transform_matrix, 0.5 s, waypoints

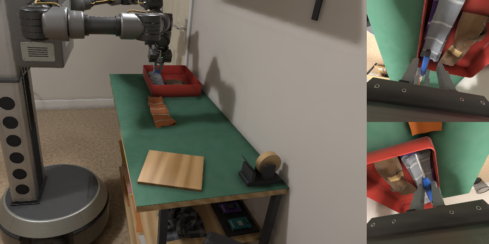R 540 108 129, -3 42 -91, -100 -6 1, 16. L 539 180 168, 1 -29 -96, 100 5 0, 41. Base. Camera 327 -1428 608, 21 87 -44, 98 -20 8
right matrix: 0.055 -0.998 -0.031 0.540 -0.906 -0.062 0.418 0.108 -0.420 0.005 -0.908 0.129; gripper: 0.016
left matrix: -0.049 0.999 0.013 0.539 0.957 0.051 -0.286 0.180 -0.286 -0.001 -0.958 0.168; gripper: 0.041
base: 0.000 0.000 0.000

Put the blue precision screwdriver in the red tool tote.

right matrix: 0.045 -0.999 -0.018 0.540 -0.905 -0.049 0.423 0.112 -0.423 -0.003 -0.906 0.129; gripper: 0.009
left matrix: -0.049 0.999 0.013 0.537 0.956 0.051 -0.288 0.176 -0.288 -0.001 -0.958 0.168
